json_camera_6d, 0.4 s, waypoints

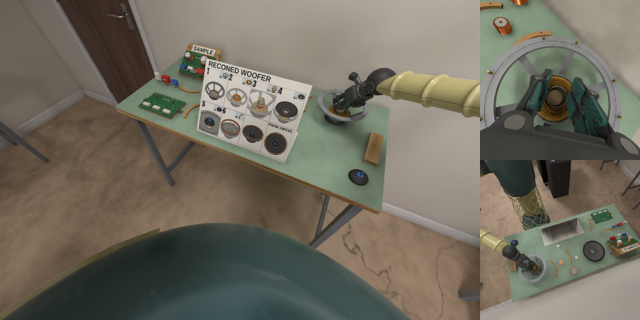R 458 -257 904, -6 2 100, 99 -9 6, 38. Base. Camera 655, 0 -60 -80
{"arm": {"position": [0.458, -0.257, 0.904], "rotation": [-0.086, -0.996, 0.017, 0.995, -0.085, 0.060], "gripper": 0.038}, "base": [0.000, 0.000, 0.000]}

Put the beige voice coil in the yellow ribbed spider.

{"arm": {"position": [0.458, -0.257, 0.903], "rotation": [-0.086, -0.996, 0.017, 0.994, -0.085, 0.062], "gripper": 0.051}, "base": [0.000, 0.000, 0.000]}
